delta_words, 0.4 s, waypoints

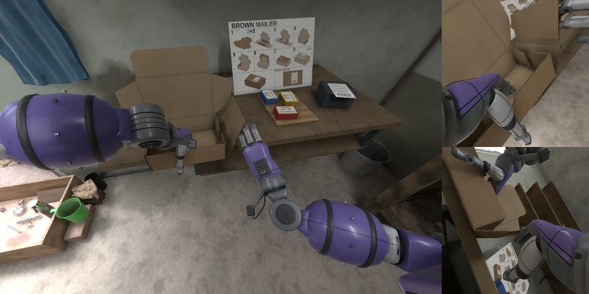R 95 368 356, 8 29 95, -52 -81 29, 67, tips 15 7 125, 21 87 125, 4 91 125, -13 88 122. L -110 404 328, -1 100 -6, -14 -6 -99, 96, tips 15 9 124, 21 -102 126, 4 -103 125, -12 -103 122. Base. Camera 1245, 0 74 67, 100 0 0

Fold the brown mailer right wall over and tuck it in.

R left 42 up 28 near 3 tipnear 3 ccw 3 tipright 9 open 5t500497500i500506500m500499500r500502500 L left 1 down 11 near 2 tipnear 3 close 1t500500500i500498499m500491500r500499500 B500500500
